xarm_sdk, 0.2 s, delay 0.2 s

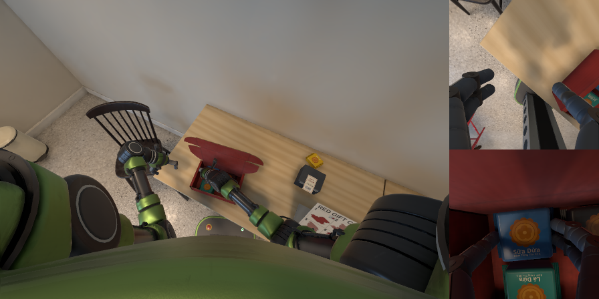R 410 97 843, 38 -3 -92, -25 -96 -7, 66, tips 0 -40 145, 12 42 147, -12 44 147. L 381 321 943, 0 0 -100, 26 -96 0, 78, tips 0 48 145, 12 -48 147, -12 -47 147. Base. Camera 95 5 1783, 44 3 -90, 7 -100 0
right.set_servo_cartesian([410.4, 97.0, 842.6, -175.7, -22.1, -16.4])
right.set_gripper_position(447)
right.move_thumb(0.0, -40.5, 145.2)
right.move_index(11.5, 42.5, 146.9)
right.move_middle(-11.5, 43.6, 146.7)
left.set_servo_cartesian([380.9, 321.2, 943.3, 179.9, 0.0, 15.3])
left.set_gripper_position(525)
left.move_thumb(0.0, 47.5, 145.2)
left.move_index(11.5, -47.5, 146.6)
left.move_middle(-11.5, -47.3, 146.8)
base.move(0.0, 0.0, 0.0)

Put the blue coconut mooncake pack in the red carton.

right.set_servo_cartesian([409.6, 96.4, 841.2, -175.6, -22.1, -16.4])
right.set_gripper_position(426)
right.move_thumb(0.0, -39.6, 145.2)
right.move_index(11.5, 43.3, 147.0)
right.move_middle(-11.5, 43.4, 147.7)
left.set_servo_cartesian([381.1, 321.1, 943.3, 179.9, 0.0, 15.3])
left.set_gripper_position(526)
left.move_thumb(0.0, 47.8, 145.2)
left.move_index(11.5, -47.2, 146.6)
left.move_middle(-11.5, -47.0, 146.8)
base.move(0.1, 0.0, 0.0)
